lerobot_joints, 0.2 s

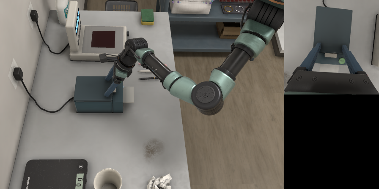R joints -11 64 103 107 140 72 -59, 378 -350 110, 30 -30 -90, -71 -71 0, 66. Torso joints 781. Camera 792 158 1008, -44 -35 -83, -68 73 5
{"j1.pos": -11.0, "j2.pos": 64.3, "j3.pos": 102.9, "j4.pos": 106.7, "j5.pos": 139.8, "j6.pos": 72.1, "j7.pos": -58.8, "grip.pos": 82, "t1.pos": 780.6}

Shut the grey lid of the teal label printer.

{"j1.pos": -11.9, "j2.pos": 65.1, "j3.pos": 102.4, "j4.pos": 109.3, "j5.pos": 139.2, "j6.pos": 73.7, "j7.pos": -59.5, "grip.pos": 100, "t1.pos": 780.4}
